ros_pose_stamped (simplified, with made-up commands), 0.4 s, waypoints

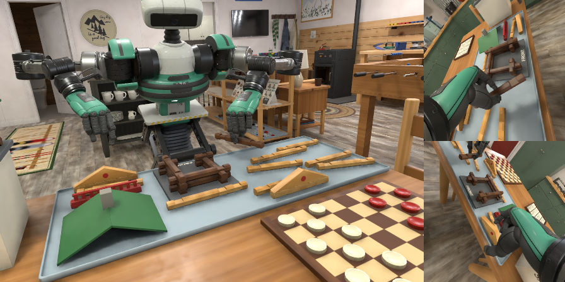R 424 -325 120, 0 0 -100, 82 57 0, 41, tips 15 8 124, 15 85 125, 6 44 74, -10 40 66, -21 39 59. L 547 34 91, -1 -2 -100, -46 89 -1, 5, tips 15 -32 125, 15 -60 126, 7 -45 63, -10 -42 57, -22 -41 51. Base. Camera 1216 -326 340, -88 36 -32, 40 91 -6
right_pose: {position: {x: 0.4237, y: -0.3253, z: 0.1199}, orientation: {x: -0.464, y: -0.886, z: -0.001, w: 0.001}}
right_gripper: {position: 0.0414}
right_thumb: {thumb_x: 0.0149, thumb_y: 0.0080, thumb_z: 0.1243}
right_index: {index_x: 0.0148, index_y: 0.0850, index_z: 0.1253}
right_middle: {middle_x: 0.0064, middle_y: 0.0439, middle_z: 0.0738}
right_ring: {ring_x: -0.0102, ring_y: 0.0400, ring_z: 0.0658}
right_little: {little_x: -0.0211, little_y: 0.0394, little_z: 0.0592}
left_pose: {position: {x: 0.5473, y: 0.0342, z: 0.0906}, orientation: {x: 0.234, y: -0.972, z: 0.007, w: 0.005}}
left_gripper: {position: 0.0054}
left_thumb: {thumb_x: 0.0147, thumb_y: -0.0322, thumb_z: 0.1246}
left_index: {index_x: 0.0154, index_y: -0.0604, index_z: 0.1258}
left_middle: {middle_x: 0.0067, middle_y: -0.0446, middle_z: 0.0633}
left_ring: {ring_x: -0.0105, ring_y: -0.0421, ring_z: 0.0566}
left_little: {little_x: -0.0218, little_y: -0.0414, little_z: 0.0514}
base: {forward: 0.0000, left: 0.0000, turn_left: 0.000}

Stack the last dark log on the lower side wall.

right_pose: {position: {x: 0.4238, y: -0.3254, z: 0.1196}, orientation: {x: -0.464, y: -0.886, z: -0.002, w: 0.002}}
right_gripper: {position: 0.0411}
right_thumb: {thumb_x: 0.0148, thumb_y: 0.0082, thumb_z: 0.1243}
right_index: {index_x: 0.0148, index_y: 0.0849, index_z: 0.1253}
right_middle: {middle_x: 0.0064, middle_y: 0.0439, middle_z: 0.0739}
right_ring: {ring_x: -0.0102, ring_y: 0.0399, ring_z: 0.0649}
right_little: {little_x: -0.0215, little_y: 0.0394, little_z: 0.0586}
left_pose: {position: {x: 0.5665, y: -0.0425, z: 0.0855}, orientation: {x: 0.053, y: -0.999, z: 0.011, w: 0.002}}
left_gripper: {position: 0.0000}
left_thumb: {thumb_x: 0.0150, thumb_y: -0.0425, thumb_z: 0.1217}
left_index: {index_x: 0.0168, index_y: -0.0505, index_z: 0.1228}
left_middle: {middle_x: 0.0066, middle_y: -0.0446, middle_z: 0.0632}
left_ring: {ring_x: -0.0107, ring_y: -0.0424, ring_z: 0.0564}
left_little: {little_x: -0.0210, little_y: -0.0405, little_z: 0.0521}
base: {forward: 0.0001, left: -0.0002, turn_left: 0.000}
